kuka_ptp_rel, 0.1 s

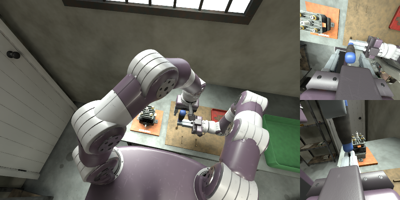R joints 20 84 5 95 -110 -84 -4, 374 -83 974, 0 100 -8, 100 0 1, 6. L joints -41 22 31 86 0 41 41, 371 -79 1084, -1 1 -100, 0 -100 -1, 60. Torso joints 855. Base. Camera 12 13 1718, 54 11 -84, 21 -98 0

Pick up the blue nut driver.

R: GRIP(0.1)
L: PTP_REL {A1 -0.01, A2 1.28, A3 0.65, A4 -0.41, A5 -0.01, A6 -1.53, A7 0.03}
